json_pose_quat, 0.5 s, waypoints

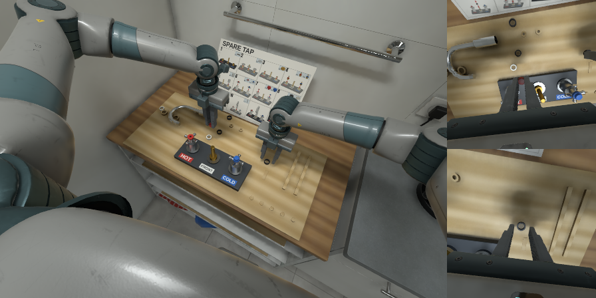R 571 38 48, 0 0 -100, -10 -100 0, 37. L 569 285 141, 1 0 -100, -10 -100 0, 15. Base. Head 24 56. Camera 122 31 737, 50 23 -84, 41 -91 0
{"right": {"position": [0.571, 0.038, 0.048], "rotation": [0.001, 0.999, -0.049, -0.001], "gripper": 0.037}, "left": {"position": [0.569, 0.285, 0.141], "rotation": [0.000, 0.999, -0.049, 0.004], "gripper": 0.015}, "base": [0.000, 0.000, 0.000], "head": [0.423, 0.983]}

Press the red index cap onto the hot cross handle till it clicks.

{"left": {"position": [0.499, 0.338, 0.143], "rotation": [0.000, 0.999, -0.049, -0.001], "gripper": 0.007}}
